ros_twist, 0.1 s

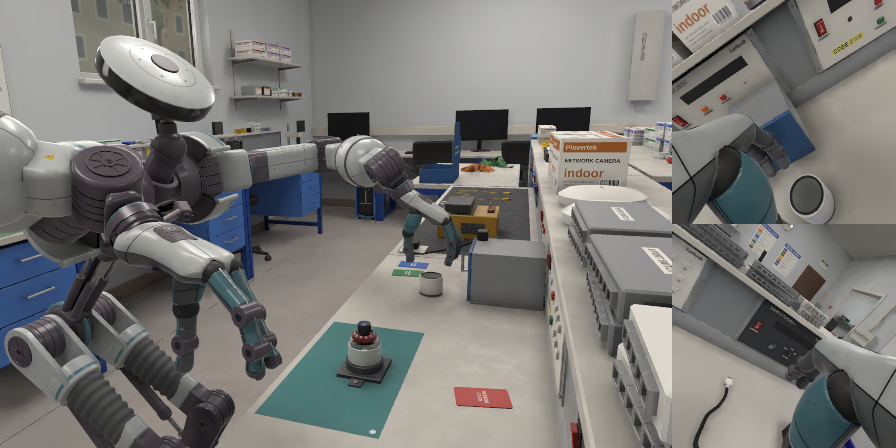R 585 -483 194, 28 -16 -95, 91 -28 31, 119, tips 21 -14 152, 30 130 154, 6 130 154. L 697 295 92, 1 -1 -100, -100 -5 -1, 74, tips 21 -10 154, 33 -105 155, 9 -105 155. Base. Camera 877 -919 458, -32 92 -22, 94 33 -2

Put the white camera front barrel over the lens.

right_twist: {linear: {x: 0.000, y: 0.000, z: 0.000}, angular: {x: 0.00, y: 0.00, z: 0.00}}
right_gripper: {position: 0.119}
right_thumb: {thumb_x: 0.000, thumb_y: 0.000, thumb_z: 0.000}
right_index: {index_x: 0.000, index_y: 0.000, index_z: 0.000}
right_middle: {middle_x: 0.000, middle_y: 0.000, middle_z: 0.000}
left_twist: {linear: {x: 0.021, y: -0.040, z: -0.087}, angular: {x: 0.00, y: 0.00, z: 0.00}}
left_gripper: {position: 0.074}
left_thumb: {thumb_x: 0.000, thumb_y: 0.000, thumb_z: 0.000}
left_index: {index_x: 0.000, index_y: 0.000, index_z: 0.000}
left_middle: {middle_x: 0.000, middle_y: 0.000, middle_z: 0.000}
cmd_vel: {linear: {x: 0.000, y: 0.000}, angular: {z: 0.00}}
